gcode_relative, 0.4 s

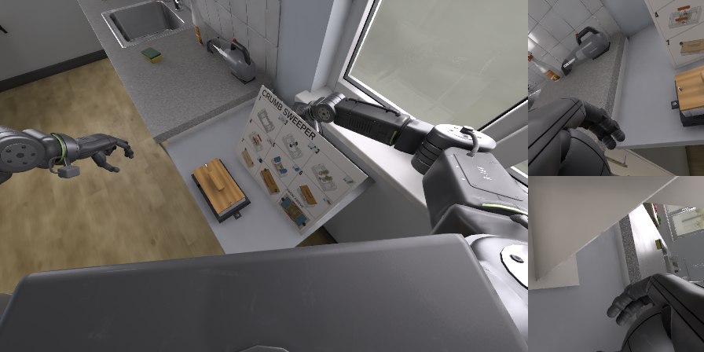R 640 -176 105, 42 -15 -90, 43 90 5, 35, tips 13 15 104, 20 63 105, 5 64 105, -9 34 55, -18 33 50. L 423 360 223, 0 0 -100, -90 43 0, 36, tips 12 -15 105, 20 -63 105, 5 -64 105, -8 -34 56, -18 -33 50. Base. Head -5 62. Camera 118 -5 652, 47 -4 -88, -9 -100 0

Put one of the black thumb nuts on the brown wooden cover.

T1 G91 G1 X-0.3 Y0.0 Z-0.4 A0.0 B0.1 C-0.4 S35.3
T2 G91 G1 X0.4 Y0.3 Z-0.2 A0.0 B0.0 C0.0 S36.6
